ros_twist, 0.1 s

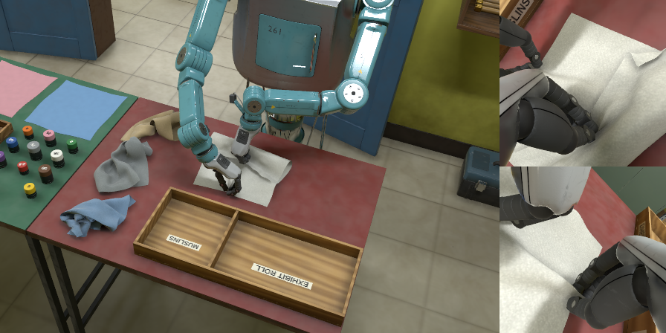R 539 -53 775, 0 0 -100, 7 100 0, 0, tips 16 42 122, 21 57 125, 4 56 124. L 396 -41 796, -46 10 -88, -86 18 47, 0, tips 14 -47 123, 21 -53 126, 3 -50 125. Base. Camera 1647 282 2025, -69 -17 -70, -29 95 6

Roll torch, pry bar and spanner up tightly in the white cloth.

right_twist: {linear: {x: 0.000, y: 0.000, z: 0.000}, angular: {x: 0.00, y: 0.00, z: 0.00}}
right_gripper: {position: 0.000}
right_thumb: {thumb_x: 0.000, thumb_y: 0.000, thumb_z: 0.000}
right_index: {index_x: 0.000, index_y: 0.000, index_z: 0.000}
right_middle: {middle_x: 0.000, middle_y: 0.000, middle_z: 0.000}
left_twist: {linear: {x: 0.018, y: -0.002, z: 0.028}, angular: {x: -0.09, y: -0.35, z: -0.19}}
left_gripper: {position: 0.000}
left_thumb: {thumb_x: -0.006, thumb_y: 0.075, thumb_z: 0.025}
left_index: {index_x: 0.005, index_y: -0.046, index_z: 0.017}
left_middle: {middle_x: -0.004, middle_y: -0.026, middle_z: 0.010}
cmd_vel: {linear: {x: 0.000, y: 0.000}, angular: {z: 0.00}}
